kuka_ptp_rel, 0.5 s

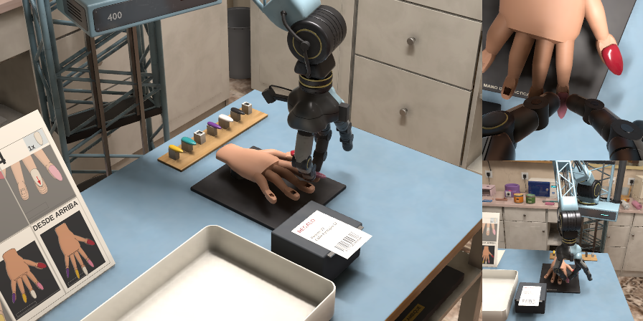R joints 17 50 32 94 -32 47 -90, 772 61 891, -1 2 -100, -48 88 2, 6, tips 0 -15 175, 30 102 173, 0 14 178, -30 102 173. Torso joints 525. Camera 1778 -735 1751, -71 45 -55, 54 84 -2

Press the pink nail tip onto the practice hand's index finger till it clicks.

PTP_REL {A1 0.12, A2 0.11, A3 0.13, A4 -0.13, A5 0.14, A6 0.05, A7 -0.17}
GRIP(5.7)
SET_thumb({thumb_x 0.0, thumb_y -3.4, thumb_z 0.4})
SET_index({index_x 0.0, index_y 4.5, index_z -2.3})
SET_middle({middle_x 0.0, middle_y 6.4, middle_z 2.3})
SET_ring({ring_x 0.0, ring_y 3.6, ring_z -3.2})
